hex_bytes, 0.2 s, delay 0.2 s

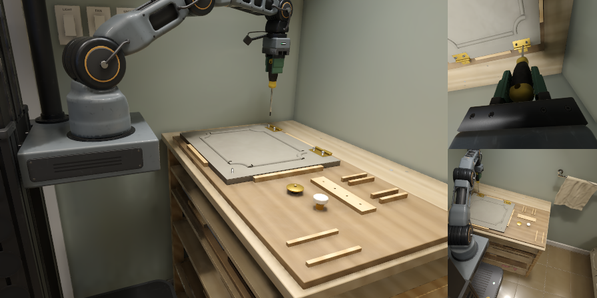R 176 113 1156, -1 100 2, -37 -2 93, 33. Base. Camera 362, 0 33 94, 100 -1 0

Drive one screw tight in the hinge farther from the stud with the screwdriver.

7EC82188B8097FF7C1FCA800800800
